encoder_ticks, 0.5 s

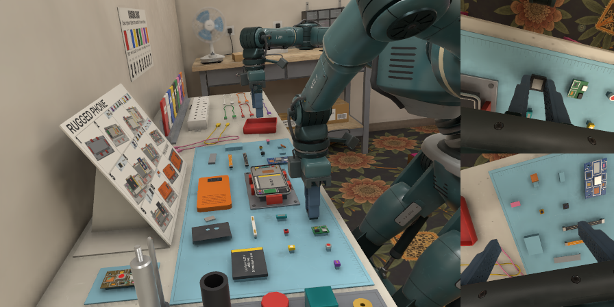R joints 89 66 -84 116 -88 95 -130, 401 -286 133, 0 0 -100, 0 100 0, 110. L joints -65 146 43 126 89 -52 84, 341 155 23, 0 0 -100, 1 100 0, 21. Torso joints 305. Base. Camera 497 817 408, 0 -94 -35, -100 3 -9
3058,2798,1093,3370,1044,3125,573,110,1304,3714,2541,3483,3058,1452,3005,21,305,0,0,2048

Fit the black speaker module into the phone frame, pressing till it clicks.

3058,2798,1093,3371,1043,3125,574,110,1297,3716,2657,3455,3132,1358,2981,19,306,0,0,2048
